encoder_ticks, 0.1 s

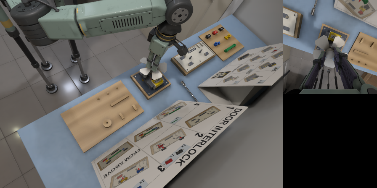R joints -3 109 -83 68 -75 103 41, 694 376 125, 0 0 -100, 55 -84 0, 26. Torso joints 591. Camera 979 96 642, -32 31 -90, 42 89 16
2017,3284,1107,2823,1193,3223,2511,26,591

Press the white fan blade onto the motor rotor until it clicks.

2019,3278,1104,2830,1190,3217,2514,0,591
